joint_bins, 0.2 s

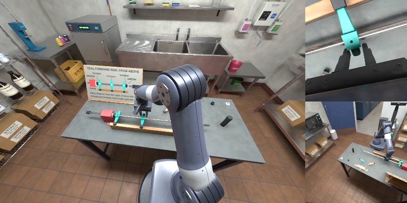R joints -38 39 87 0 55 37, 424 285 919, 0 0 -100, -1 100 0, 32. Torso joints 502. Base. Head 8 48. Camera 19 166 1525, 66 9 -74, 14 -99 0

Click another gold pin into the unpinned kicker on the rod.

128 128 128 128 129 128 76 128 128 128 128 128 128
